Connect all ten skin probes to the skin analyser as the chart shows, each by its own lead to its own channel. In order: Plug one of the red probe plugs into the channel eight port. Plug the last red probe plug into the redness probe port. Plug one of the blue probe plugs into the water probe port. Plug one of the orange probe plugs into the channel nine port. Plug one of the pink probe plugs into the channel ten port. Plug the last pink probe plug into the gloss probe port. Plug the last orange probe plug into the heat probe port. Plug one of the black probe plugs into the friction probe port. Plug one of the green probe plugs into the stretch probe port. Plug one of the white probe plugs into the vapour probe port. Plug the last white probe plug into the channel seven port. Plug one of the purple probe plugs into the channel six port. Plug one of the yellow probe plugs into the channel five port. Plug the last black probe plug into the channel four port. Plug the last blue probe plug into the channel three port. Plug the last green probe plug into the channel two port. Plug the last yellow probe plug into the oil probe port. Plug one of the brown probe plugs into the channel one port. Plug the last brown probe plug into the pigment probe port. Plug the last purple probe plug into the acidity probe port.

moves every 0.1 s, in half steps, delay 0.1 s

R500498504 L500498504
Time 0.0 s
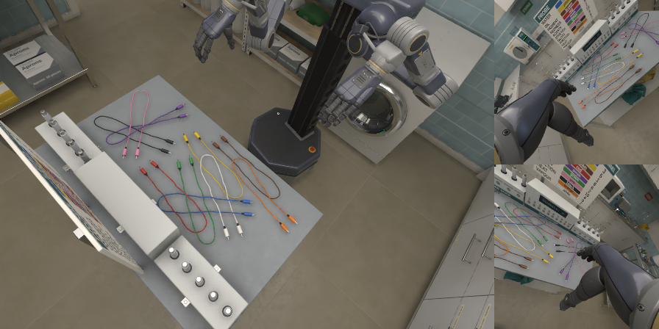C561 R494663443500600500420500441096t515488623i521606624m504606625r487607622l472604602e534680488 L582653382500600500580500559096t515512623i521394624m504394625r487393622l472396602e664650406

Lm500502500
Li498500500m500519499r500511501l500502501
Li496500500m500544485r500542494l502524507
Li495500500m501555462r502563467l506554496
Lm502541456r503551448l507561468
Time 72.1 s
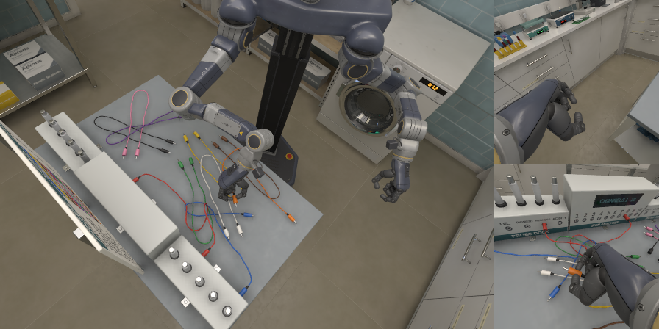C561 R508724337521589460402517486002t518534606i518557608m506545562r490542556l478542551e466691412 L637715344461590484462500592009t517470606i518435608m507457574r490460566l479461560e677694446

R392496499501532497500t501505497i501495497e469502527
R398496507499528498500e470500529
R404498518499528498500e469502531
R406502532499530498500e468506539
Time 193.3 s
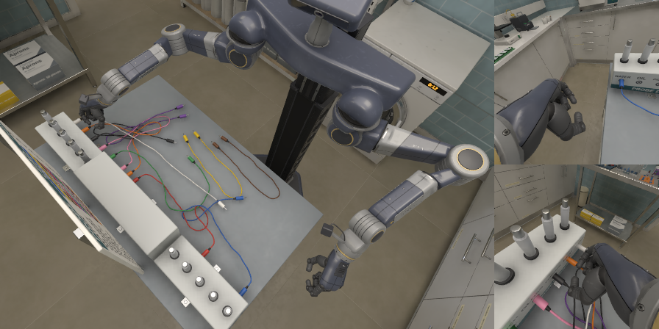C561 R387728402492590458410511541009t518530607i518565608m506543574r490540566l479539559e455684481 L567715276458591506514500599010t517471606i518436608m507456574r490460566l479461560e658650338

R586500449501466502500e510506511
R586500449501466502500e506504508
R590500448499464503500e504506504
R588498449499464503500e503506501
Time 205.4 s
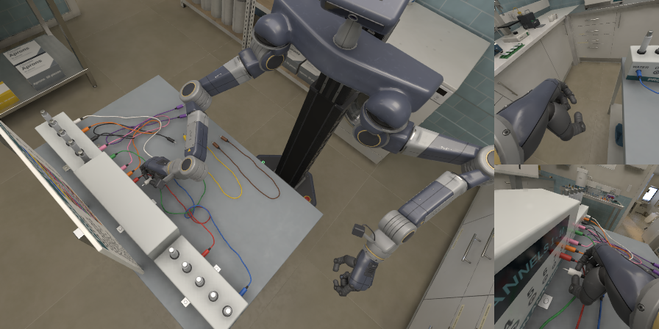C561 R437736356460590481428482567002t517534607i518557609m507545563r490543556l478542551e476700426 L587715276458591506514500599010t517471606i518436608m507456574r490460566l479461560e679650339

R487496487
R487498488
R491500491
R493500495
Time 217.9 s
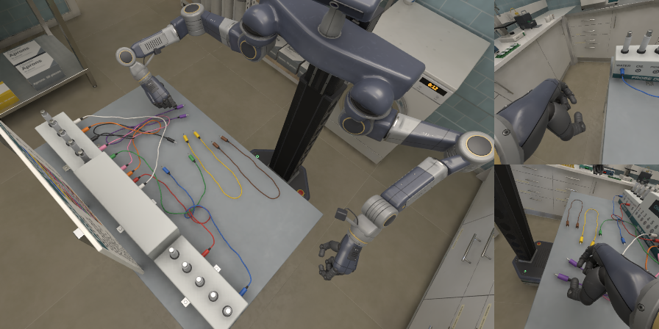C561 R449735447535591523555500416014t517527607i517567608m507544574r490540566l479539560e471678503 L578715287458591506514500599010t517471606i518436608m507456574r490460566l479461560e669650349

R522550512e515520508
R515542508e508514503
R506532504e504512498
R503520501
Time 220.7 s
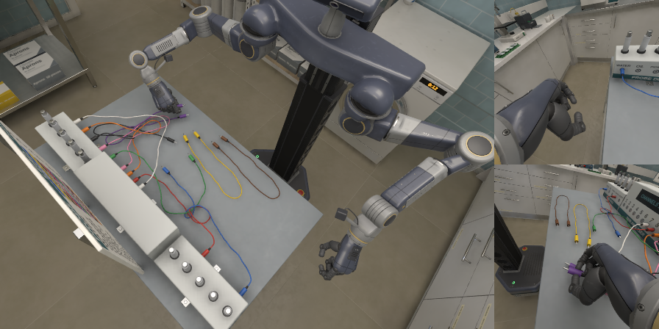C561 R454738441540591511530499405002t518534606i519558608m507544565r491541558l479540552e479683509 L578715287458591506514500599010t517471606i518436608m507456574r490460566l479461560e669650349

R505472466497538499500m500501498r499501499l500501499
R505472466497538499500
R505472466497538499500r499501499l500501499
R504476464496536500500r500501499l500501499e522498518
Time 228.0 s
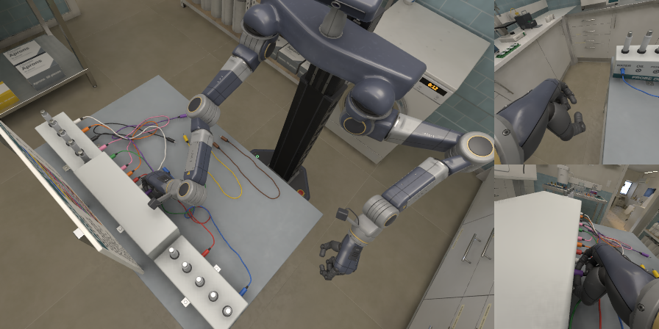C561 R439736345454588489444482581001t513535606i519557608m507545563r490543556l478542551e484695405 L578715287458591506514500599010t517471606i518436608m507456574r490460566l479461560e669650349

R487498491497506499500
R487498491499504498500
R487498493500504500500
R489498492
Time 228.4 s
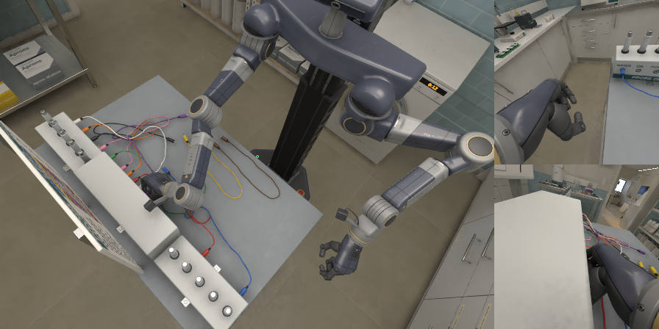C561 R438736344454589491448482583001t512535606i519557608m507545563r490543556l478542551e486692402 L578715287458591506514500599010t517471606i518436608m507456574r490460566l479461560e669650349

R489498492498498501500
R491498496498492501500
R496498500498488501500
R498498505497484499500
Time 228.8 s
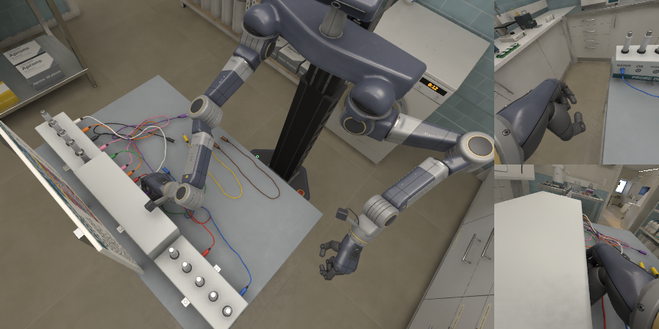C561 R438736344454588489445482582000t512535606i519557608m507545563r490543556l478542551e486693403 L578715287458591506514500599010t517471606i518436608m507456574r490460566l479461560e669650349

R502500508499480498500e472516537
R502500508500486500500
hold
Rt505520488i504480487m500500499
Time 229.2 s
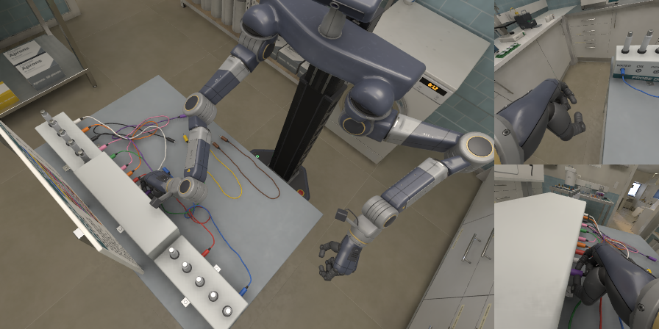C561 R438736344455588484437482576001t515535606i519557608m507545563r490543556l478542551e481696409 L578715286458591506514500599010t517471606i518436608m507456574r490460566l479461560e669650349

Rt504515491i503484490r500500499
Rt504511494i502488493m500501498l500501499
Rt504510495i502489494m500500499
hold
R499500503t503513493i500487492m500500501r500500501l500499501
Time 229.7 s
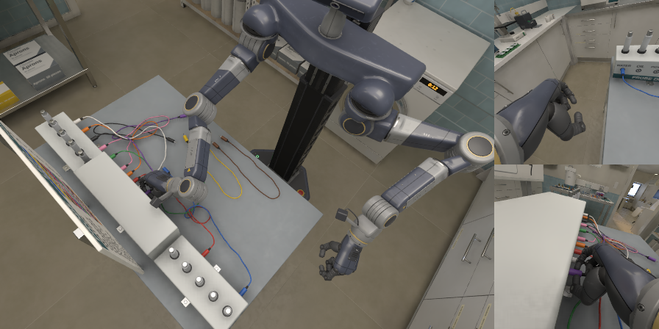C561 R438736345456588484437482576002t516534607i521556609m507545561r490543555l478543550e481696409 L578715287458591506514500599010t517471606i518436608m507456574r490460566l479461560e669650349

Rt502512494
Rt503514492i501486491
Rt503516491i503484490l501500500
Rt504518489i504482488
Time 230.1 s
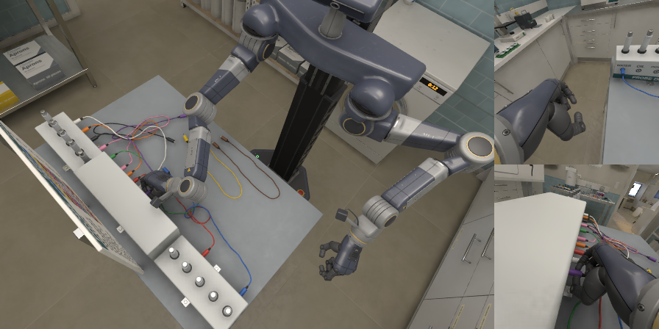C561 R438736344456588484437482575002t516534607i519556609m507546562r490543556l478542551e481696409 L578715286458591506514500599010t517471606i518436608m507456574r490460566l479461560e669650349

Rt501510495i501491495 L494500510500502500500t500503500i500497500
Rt499500500i499500500l499500500 L482502522500508500500
Rt500498500i500502500 L468506539500516500500
Rt500497500i500503500 L452510556500524500500e491508482
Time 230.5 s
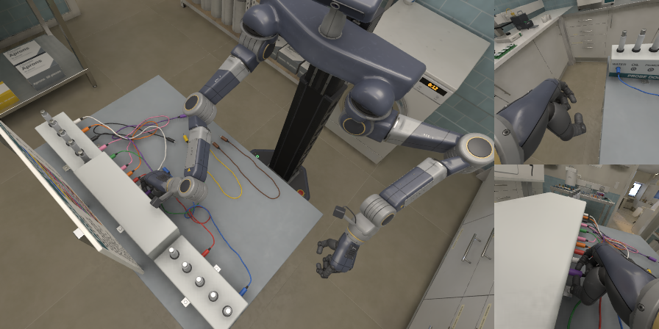C561 R438736344456588484437482575004t515533607i518557609m507546562r490543556l477542551e481696409 L574716291459591509520500598014t517473606i518433608m507456574r490460566l479461560e669651348

Rt501496501i500504500 L439514569500528500500e486512473
R500498504t501494501i499508500m500499503r500499502l501499502 L432516577500532500500e480516465
R501490506t501497499i498509499m500498507r500500504 L429516581500534500500e475520459
R504478507499498498500t501500499i498509500m500498507r500499504l501498505 L427516582498534501500e468526454
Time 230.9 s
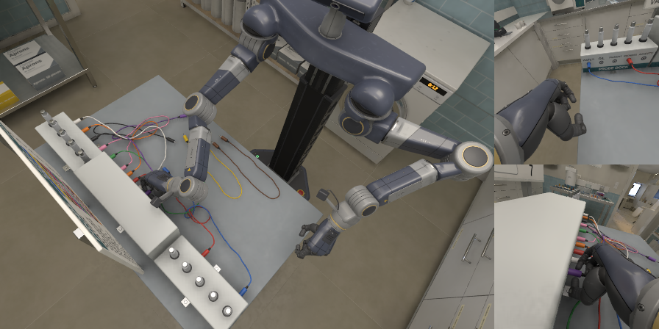C561 R439735345456588484437482576012t516527607i518564608m507544565r490542558l478541552e480697410 L560720307462591518542500591014t517473606i518433608m507456574r490460566l479461560e665654341

R504470516499492498500t501502499i499504500m500499507r500497504l501499503 L429516581500534500500
R500466536497486499500i500499500m499500505r500497504l501499505 L432516577500534500500
R495470561496478497500r500498504l501499504 L433514576500532500500
R490474581497470495500i500497500m500500502r500500502 L431514580500532500500e437526442
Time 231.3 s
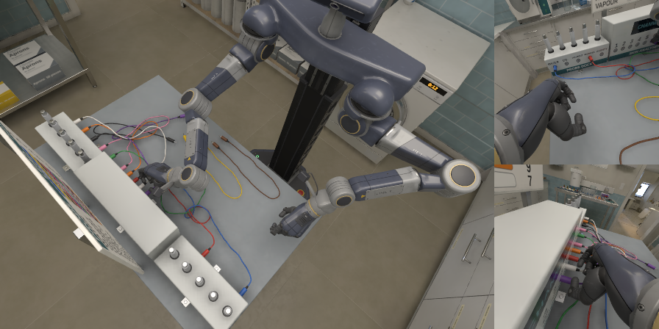C561 R439729352459589478429484569011t517529606i517566608m506543573r490539563l479539558e474700421 L545723324468591527564500577014t517473606i518433608m507456574r490460566l479461560e656661330

R487480594497464495500r500500502 L428516584500534500500e427526440
R488482596497464495500i500499500l500500501 L428518584500536500500e417528443
R488482596497464495500r500500502e487524634 L430518578500534500500e414530450
R487482594497462495500r500501501e502518636 L434518574501530502500e411530458
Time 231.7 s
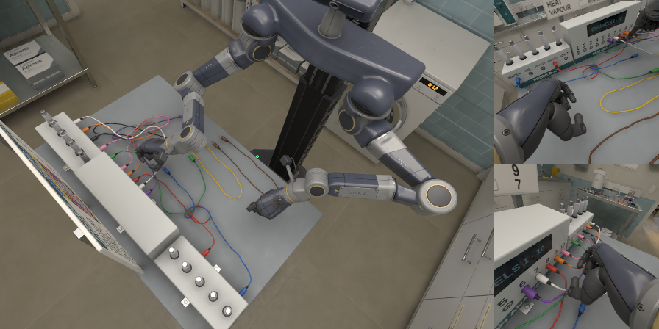C561 R436725372470590467413488547010t517529606i517565608m507543574r490539565l479539559e468707450 L530728342476591535582499558014t517473606i518433608m507456574r490460566l479461560e638667318

R489482593497464495500e515514631 L448516560499524503500e424522469
R490482590499466494500 L466510540498516501500e448514482
R489482589499466494500 L484504522500508500500
R488480591499466494500
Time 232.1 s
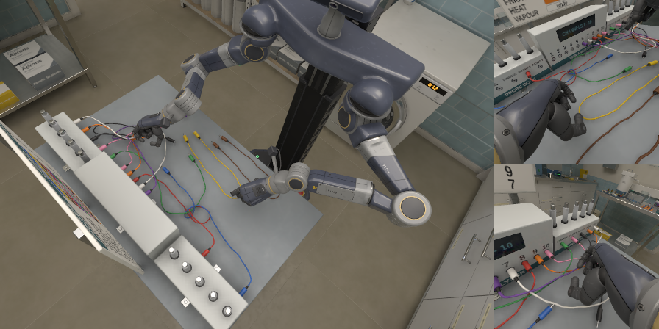C561 R434721388483590460403492525010t517529606i517565608m507543574r490540566l479539560e471709471 L521730351480591537588500547014t517473606i518433608m507456574r490460566l479461560e628670314

R487480594499464494500e556492611
R488482596502464495500e559482603 L503500501
R488484591502464495500e555478586
R487484585502466495500
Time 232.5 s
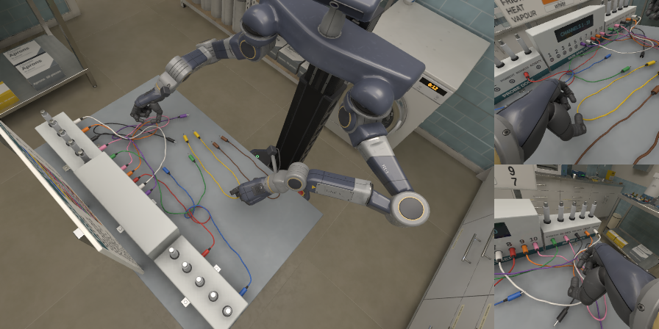C561 R432717411500591458400497495010t517529606i517565608m507543574r490540566l479539560e487707500 L521730351480591538589500546014t517473606i518433608m507456574r490460566l479461560e626671314

R491486570500474496500
R495488547500482496500 L502498499500502500500
R498492528501488497500
L503500501500500500500
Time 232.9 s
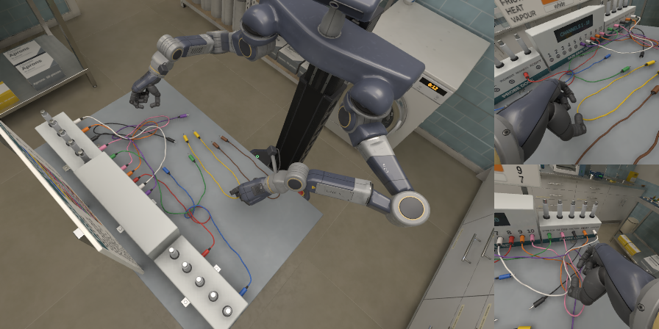C561 R430715422508591459402500481010t517529606i517565608m507543574r490540566l479539560e492704507 L521730351481591538589500546014t517473606i518433608m507456574r490460566l479461560e626670313

hold
hold
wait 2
R504500498
L503500501
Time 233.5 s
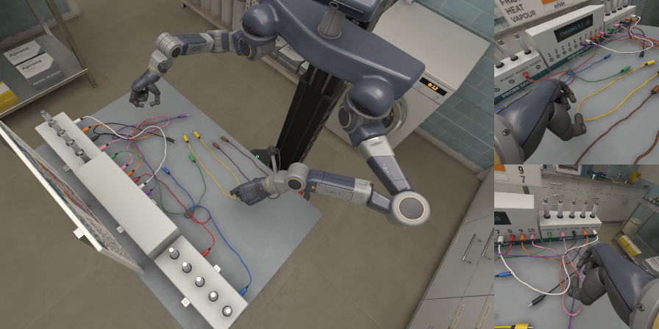C561 R430715422509591459402500479010t517529606i517565608m507543574r490540566l479539560e493703507 L521730351481591538589500546014t517473606i518433608m507456574r490460566l479461560e626670313

R504498498
hold
hold
hold
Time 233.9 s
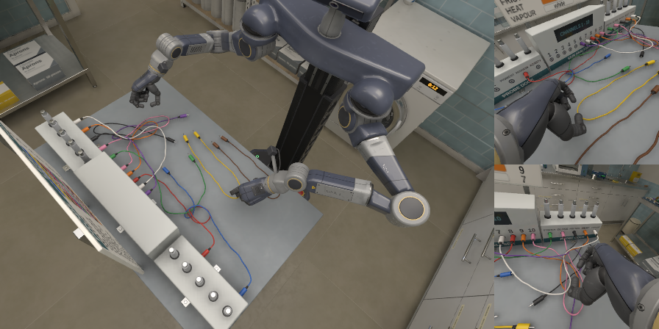C561 R431715422509591459402500479010t517529606i517565608m507543574r490540566l479539560e492703507 L521730351481591538589500546014t517473606i518433608m507456574r490460566l479461560e627670314

B500495500
B500486500
B500475500
L496498506 B500465500
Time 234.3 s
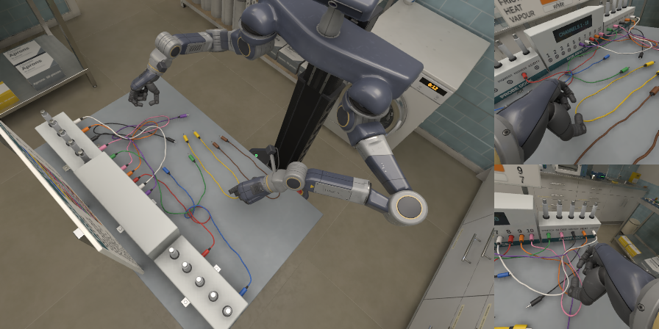C561 R429714423508591459402500479010t517529606i517565608m507543574r490540566l479539560e490703509 L519730353480590538589500546014t517473606i518433608m507456574r490460566l479461560e625670315

B500455500
B500447500
B500442500
B499439500
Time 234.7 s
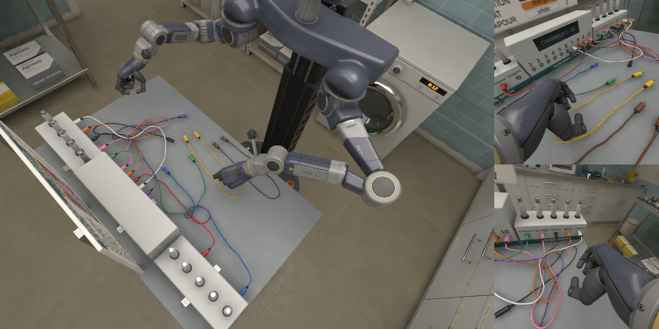C561 R413715438509591459402500479010t517529606i517565608m507543574r490540566l479539560e477703522 L504730368481591538589500546014t517473606i518433608m507456574r490460566l479461560e611670328

B499438501
B500439501
B500441500
B500446500
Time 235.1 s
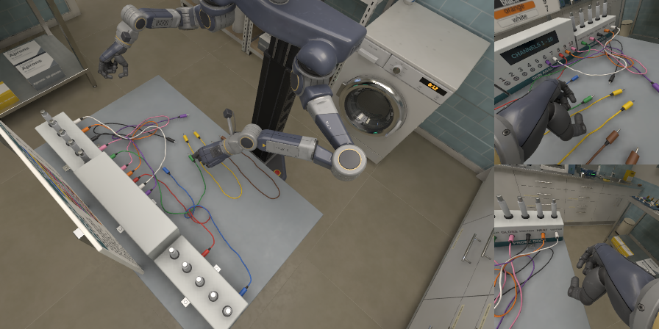C561 R393715457509591459402500479010t517529606i517565608m507543574r490540566l479539560e457703540 L484730387481591538589500546014t517473606i518433608m507456574r490460566l479461560e592670347

B500453500
B500462500
B500472500
B500483500
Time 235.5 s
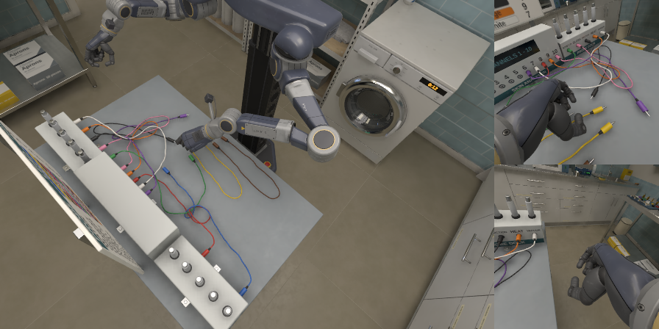C561 R378715470509591459402500479010t517529606i517565608m507543574r490540566l479539560e442703554 L469730400481591537589500546014t517473606i518433608m507456574r490460566l479461560e576670361

hold
hold
hold
hold
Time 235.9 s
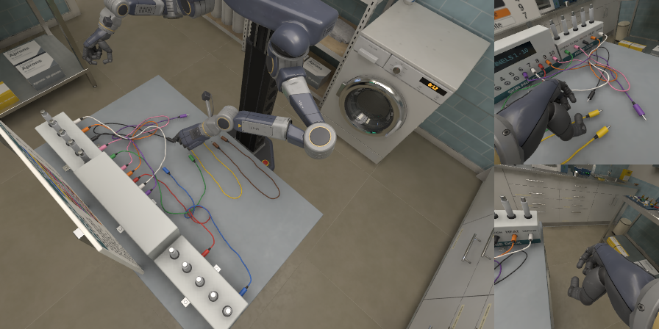C561 R377715471509591459402500479010t517529606i517565608m507543574r490540566l479539560e438703557 L468730401480591538589500546014t517473606i518433608m507456574r490460566l479461560e574670364

hold
hold
R501500502
hold
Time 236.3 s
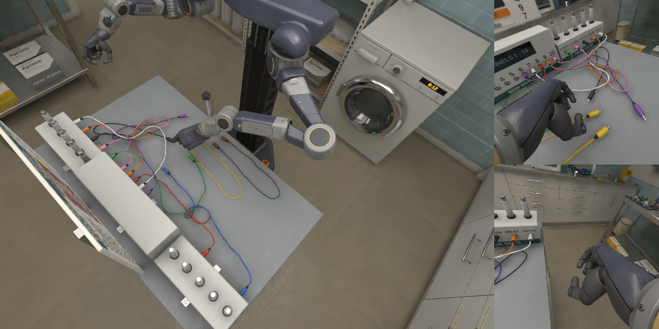C561 R377715472509591459402500479010t517529606i517565608m507543574r490540566l479539560e439704557 L468730401481591538589500546014t517473606i518433608m507456574r490460566l479461560e573670364

hold
hold
L499508507i500501500
L496518513501500497500t500497500i500503499m500500499r500500499l500500499
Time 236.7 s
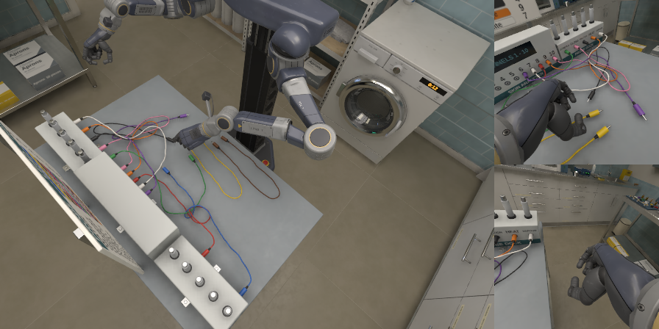C561 R377715472509591459402500479010t517529606i517565608m507543574r490540566l479539560e439704557 L468731402481591538589500546014t517473606i518433608m507456574r490460566l479461560e573671364

L490536521504500494500t500500501i499500500m500501500r499500500l500499500
L488550529504500491500r499500500
L489552528504500491500t500501500i500499500m500500501r500500501
L491546522504500494500l501500500e470532502
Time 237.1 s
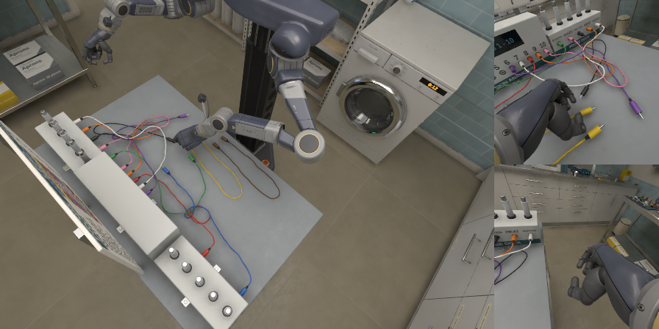C561 R377715472509591459402500479010t517529606i517565608m507543574r490540566l479539560e439704557 L466739407485590540589494546013t517473607i517433608m507457574r489460566l478460560e568677364

L496538513e479524504
L500530504499500498500
L501520502
L502512499
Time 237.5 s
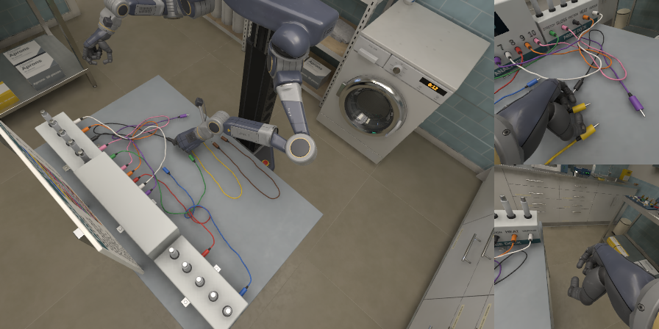C561 R377715472509591459402500479010t517529606i517565608m507543574r490540566l479539560e438704557 L464748409488590541588491546013t517473606i517433607m507456574r490460567l479461560e563684365

L503504501
Li500500501
hold
hold
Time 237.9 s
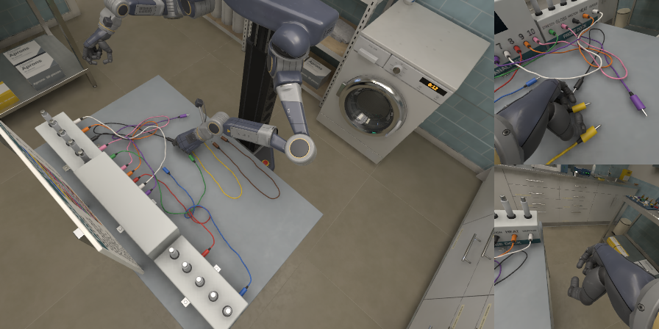C561 R377715472509591459402500479010t517529606i517565608m507543574r490540566l479539560e438704557 L464748409488590541589492546013t517473606i518434607m507456574r490460567l479461560e563684365

Lt500495500i500504501
hold
Li500504500
Lt500498500i500505500
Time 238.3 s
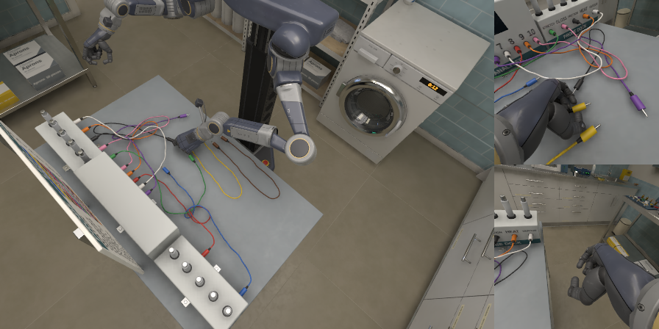C561 R377715472509591459402500479010t517529606i517565608m507543574r490540566l479539560e438704557 L464748409487590541589492546007t517469606i518437607m507456574r490460567l479461560e563684365

hold
Lt500498500i500504501
Lt500497500i500504501
Lt500501500i500500501
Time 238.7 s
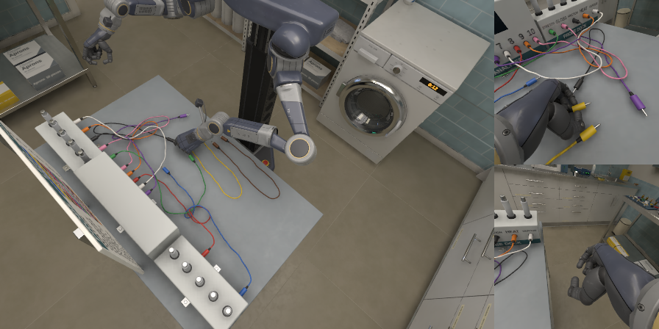C561 R377715472509591459402500479010t517529606i517565608m507543574r490540566l479539560e438704557 L464748409488590541588491546003t517467607i518441608m507456574r490460567l479461560e563684365

Lt501497498i501504498m500500498r500500498l500500499
Lt501492495i502508495m500500497r500500497l500500497
Lt501489494i502510494m500500497
Lt501494497i501506497m500500497r500500497l501500497
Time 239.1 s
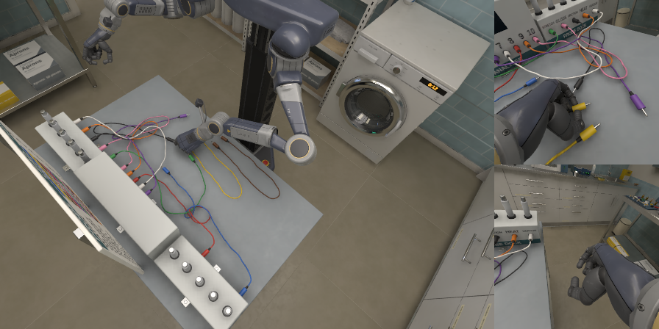C561 R377715472509591459402500479010t517529606i517565608m507543574r490540566l479539560e438704557 L464748409488590541588491546001t518466605i519443607m507456572r490460564l479460557e563684365

L503496501t500496499i500505499m500500497r500500497
L503490501i500505498m500500497r500500497l501500498
L503478496500496500500m500500497r500500497l500500498
L509468491502488499500m500500497l500500498
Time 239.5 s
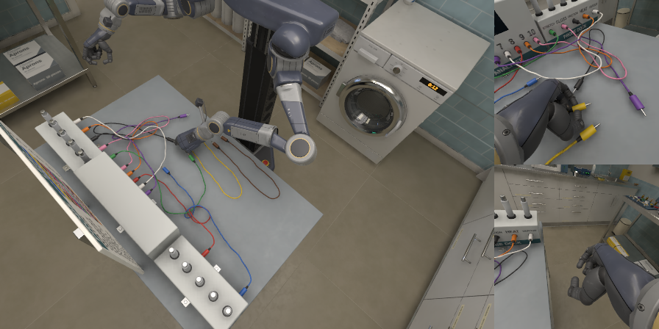C561 R377715472509591459402500479010t517529606i517565608m507543574r490540566l479539560e438704557 L465747409488590541588491546002t518466606i518442608m507456569r490460561l479460555e564684365

L516462483502480499500m500500497r500499497l500500498
L522464478502474499500
L526464471501468497500m500500497r500499498l500499498
L529464469501466497500e529496508
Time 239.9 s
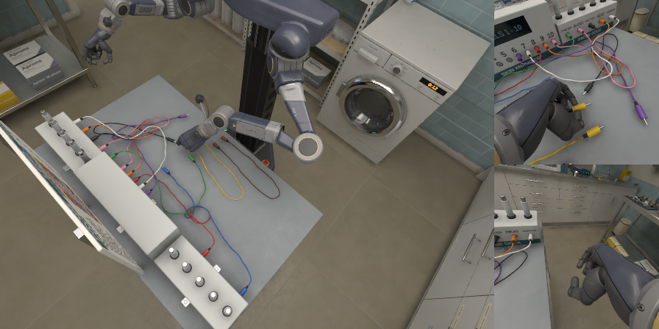C561 R377715472509591459402500479010t517529606i517565608m507543574r490540566l479539560e438704557 L468739404482590540579490560002t517466606i518442608m507456565r490459558l479460553e569683366

L528464468501464497500t501495498i501506497m500499498r499499499
L528466466504462498500t501493497i502507496r499499499l500499499
L527470464504462498500t501492496i502508495
L524476459503464496500t501493497i501507496r500499499
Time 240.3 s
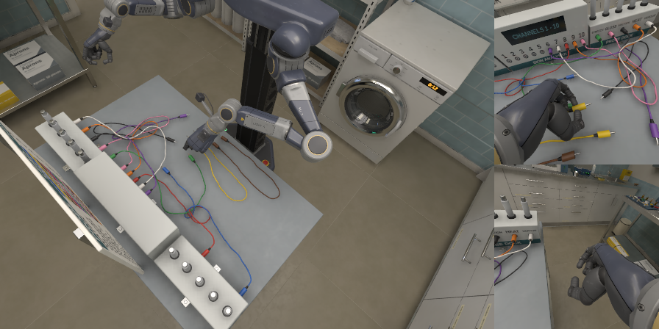C561 R377715472509591459402500479010t517529606i517565608m507543574r490540566l479539560e439704557 L474731396472590534556487582002t518466606i519443607m507455563r490458557l478459551e576684368

L517482453503464496500i501508496r500498499e504496500
L513484451502464499500i501507496e502494499
L514486448502462499500t501496498i501505498
L514488448504462498500
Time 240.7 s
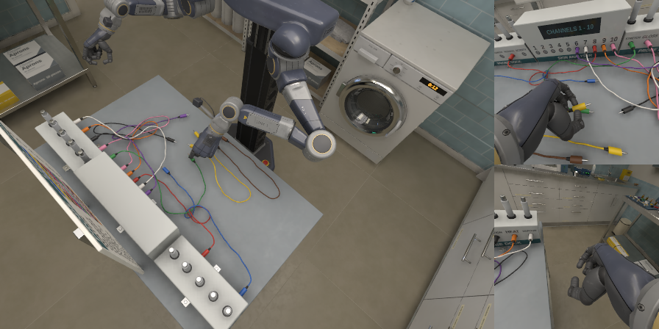C561 R377715472509591459402500479010t517529606i517565608m507543574r490540566l479539560e439704557 L477727384464589527531484594002t518466606i519443607m507455563r490457556l478459551e578683369

L510490450504464498500
L508490453502466499500i501505497
L502492454502466499500e480500492
L491496455503464501500e465500489
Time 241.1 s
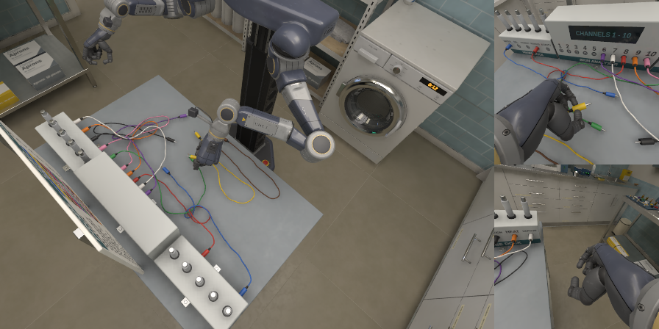C561 R377715472509591459402500479010t517529606i517565608m507543574r490540566l479539560e439704557 L478725374459589520508482598002t518466606i519443608m507455563r490457556l478459551e577685369

L479500455503462501500
L471502456503462501500
L469502457503464501500
L470504459503464501500e439502491
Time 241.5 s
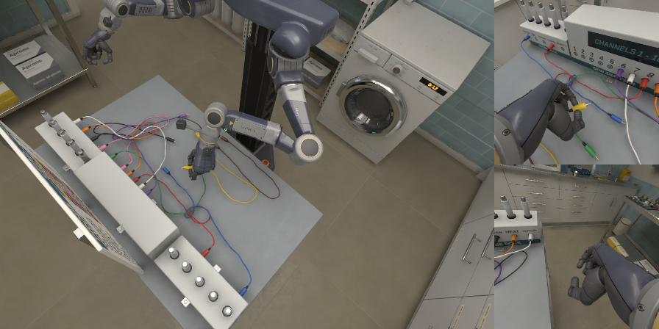C561 R377715472509591459402500479010t517529606i517565608m507543574r490540566l479539560e438704557 L473726364455589510481479596002t518466606i519443608m507455563r490457556l478459551e567686366

L468506460503462501500e437500491
L465506462503462501500e433502496
L463510467503464501500e432504499
L460514469501464502500e429504502
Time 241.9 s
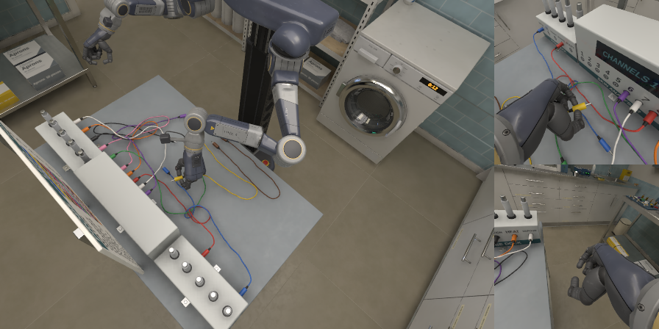C561 R377715472509591459402500479010t517529606i517565608m507543574r490540566l479539560e439704557 L464728354453588498452477584002t518466606i519443608m507455563r490457556l478459551e550687364

L459514472501464502500e431504506
L462514474501466502500e435502508
L466518477501472502500
L470524481501480502500
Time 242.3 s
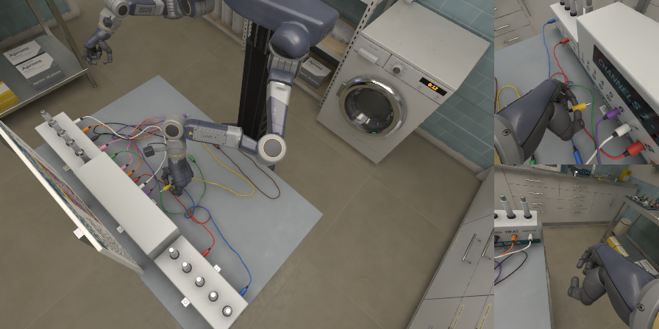C561 R377715472509591459402500479010t517529606i517565608m507543574r490540566l479539560e439704557 L455731347454588487433475570002t518466606i519443608m507455563r490457556l478459551e536688366

L478526488501488502500
L488520495
L496512497
hold
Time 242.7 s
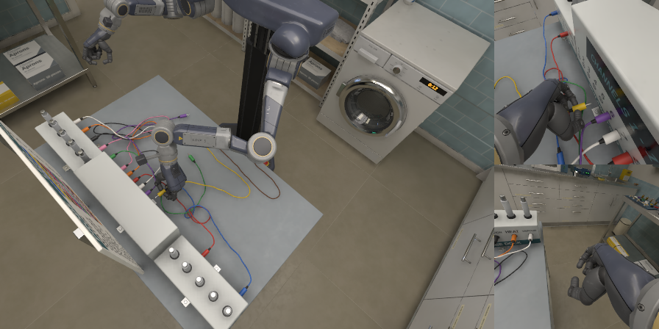C561 R377715472509591459402500479010t517529606i517565608m507543574r490540566l479539560e439704557 L451736345454588485429474566002t518466606i519443608m507455563r490457556l478459551e532689368

L503500501
hold
hold
L495500494502494499500
L489500488505492497500
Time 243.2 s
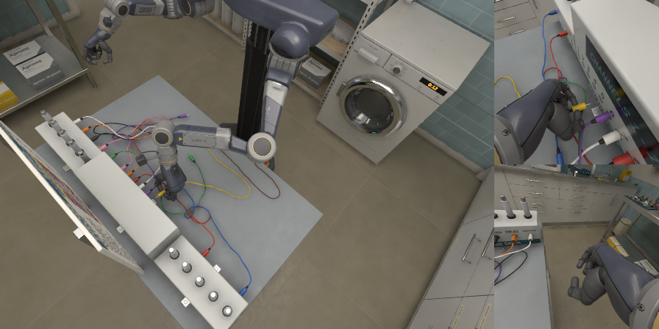C561 R377715472509591459402500479010t517529606i517565608m507543574r490540566l479539560e439704557 L451736345455588485429474566002t518466606i519443608m507455563r490457556l478459551e532689368

L487498484
L488498486502498499500
L490498489
L493498490
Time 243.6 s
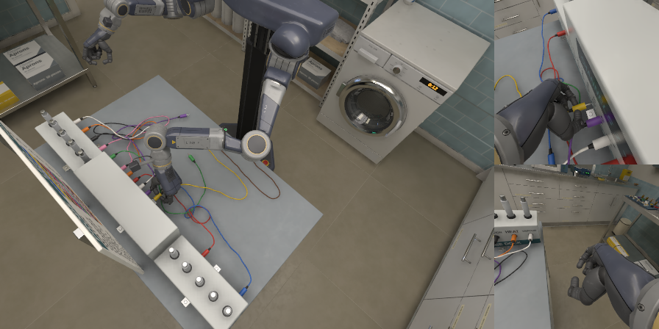C561 R377715472509591459402500479010t517529606i517565608m507543574r490540566l479539560e439704557 L448736342457589486426474562002t518466606i519443608m507455563r490457556l478459551e528688369

L495498489498498501500
L496498493498496501500
L497498495t501495498i501506496
Lt501494498i501507496
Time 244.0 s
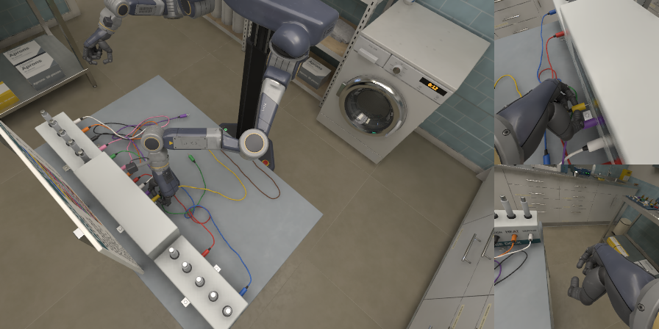C561 R377715472509591459402500479010t517529606i517565608m507543574r490540566l479539560e439704557 L447736341457589485425474561002t517466606i519443607m507455563r490457556l478459551e525687369

Lt501493497i501509495
Lt502492497
L501498497500498500500t503488495i503512493
L498498496500494500500t504482490i504518488e489490501
L495498494500490500500t504481489i504519487
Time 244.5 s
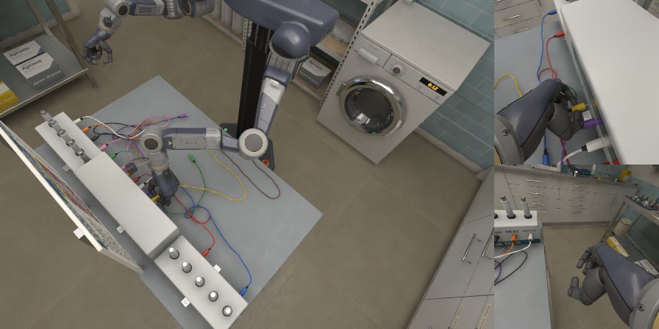C561 R377715472509591459402500479010t517529606i517565608m507543574r490540566l479539560e438704557 L446736340457589484424474560002t517466606i518443607m507455563r490457556l478459551e525687369

L493498490500488500500t504480489
L495498489500486500500
L494498488500488500500i504519486
L494498488500490500500
